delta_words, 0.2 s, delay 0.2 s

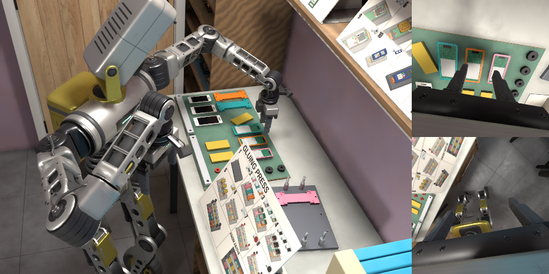R -75 792 755, 0 100 0, -47 0 -88, 110. L 289 1095 1330, 1 100 0, 17 0 -99, 50. Base. Camera 1211, 3 66 75, 100 -5 0

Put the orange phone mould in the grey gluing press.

R right 0 tipaway 0 L left 40 away 113 ccw 1 B500500500
